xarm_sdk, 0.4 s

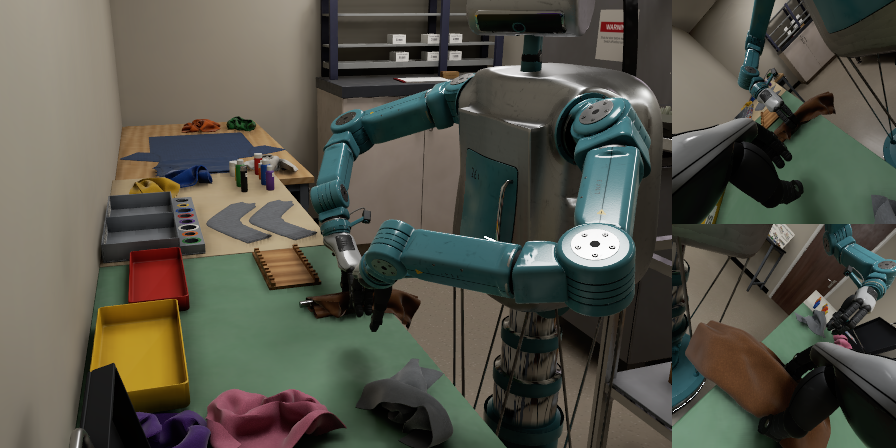R 376 -99 15, 0 1 -100, 0 100 1, 55, tips 15 9 125, 21 79 125, 4 81 125. L 413 124 82, 0 -18 -98, -1 98 -18, 30, tips 15 -24 124, 21 -69 125, 4 -69 125. Base. Camera 764 1114 589, -27 -91 -31, -96 28 0
right.set_servo_cartesian([376.2, -99.0, 14.7, 179.3, 0.0, 179.8])
right.set_gripper_position(490)
right.move_thumb(15.1, 9.5, 124.6)
right.move_index(20.9, 79.1, 125.0)
right.move_middle(4.3, 80.6, 124.7)
left.set_servo_cartesian([413.3, 123.8, 82.2, -169.9, 0.1, -179.3])
left.set_gripper_position(265)
left.move_thumb(15.3, -24.4, 124.1)
left.move_index(21.2, -69.4, 125.3)
left.move_middle(4.4, -69.2, 125.2)
base.move(0.0, 0.0, 0.0)

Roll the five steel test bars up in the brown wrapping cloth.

right.set_servo_cartesian([375.1, -95.9, 10.6, 178.7, -0.1, 179.9])
right.set_gripper_position(358)
right.move_thumb(16.1, 24.0, 123.6)
right.move_index(20.8, 74.7, 124.6)
right.move_middle(4.3, 79.2, 124.3)
left.set_servo_cartesian([413.6, 124.1, 81.9, -169.9, 0.1, -179.3])
left.set_gripper_position(264)
left.move_thumb(15.4, -23.8, 124.4)
left.move_index(21.1, -70.1, 125.5)
left.move_middle(4.4, -69.4, 125.4)
